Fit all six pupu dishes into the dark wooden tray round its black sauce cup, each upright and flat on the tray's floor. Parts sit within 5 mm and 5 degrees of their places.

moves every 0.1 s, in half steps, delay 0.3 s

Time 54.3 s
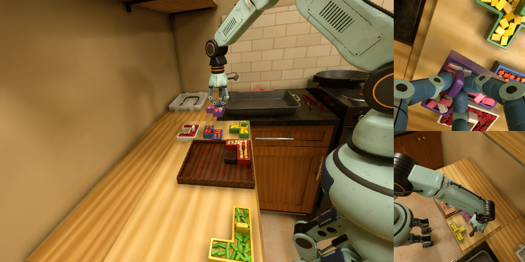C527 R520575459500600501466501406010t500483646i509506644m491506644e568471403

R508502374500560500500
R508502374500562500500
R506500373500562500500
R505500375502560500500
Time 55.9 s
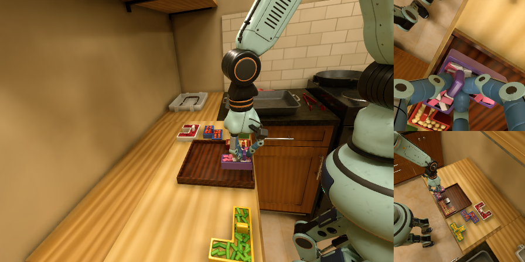C527 R525581361504600505402503520008t500483646i508507643m493507643e577450359

hold
R498504498500502502500
R497510495502502500500
R496512497502502500500
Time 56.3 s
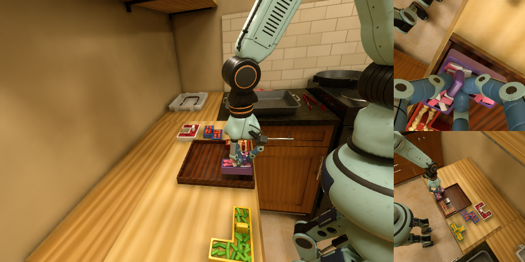C527 R525585360504600505402503520008t500483646i508507643m493507643e574452359

R498510500
R500512500
R500514502
R500516502
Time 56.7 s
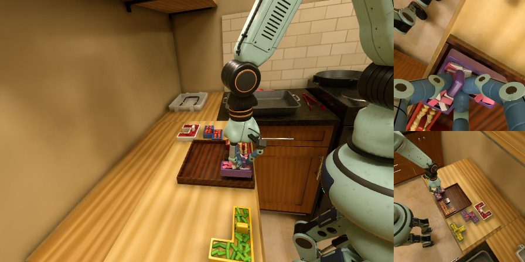C527 R524587360503600505402502522008t500483646i508507643m493507643e572453359

R499518504
R500518502
R500516500
R500512498
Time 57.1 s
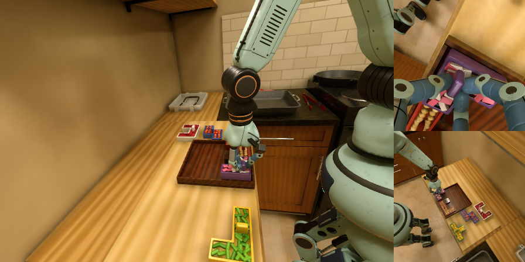C527 R524590360503600505402502522008t500483646i508507643m493507643e569454359

R502508498i496494497m504493496
hold
hold
R500502500t500505498i498497498m502496498
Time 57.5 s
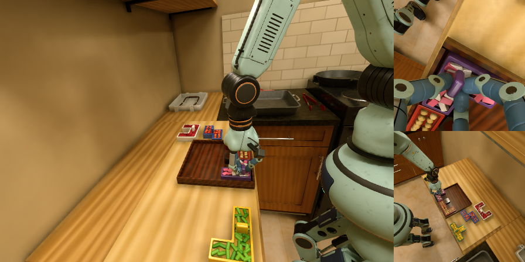C527 R524593360503600505402502522008t500483646i508507643m493507643e566456359

Rt500499500i499500500m500500501
Rt500498500i502501500m498501500
Rt500498500m498501500
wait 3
Rt500501500i501500500
hold
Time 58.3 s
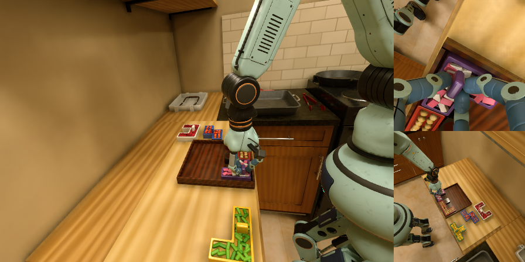C527 R524594360503600505402502522012t500481646i509508643m492508643e566456359

hold
R500484500t500498500i503501501m497501501
R501464496500496500500
R497442483500478498500i502501500m498501500
R493432465498458498500t500499500i503501501m496501501
R488454437494434497500t500499501i505501502m494502502
R482486418494418497500t500498501i506502503m494502502
